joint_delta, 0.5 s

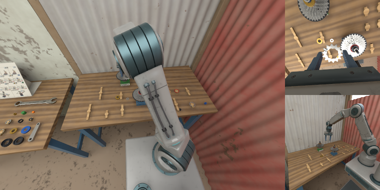R joints -45 27 -34 95 20 62 15, 546 183 253, 2 6 -100, -19 -98 -6, 58. Torso joints 567. Base. Head -7 52. Camera -2 142 731, 61 -7 -79, -12 -99 0

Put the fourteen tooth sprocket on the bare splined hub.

R461439419635506424634488 B500500500
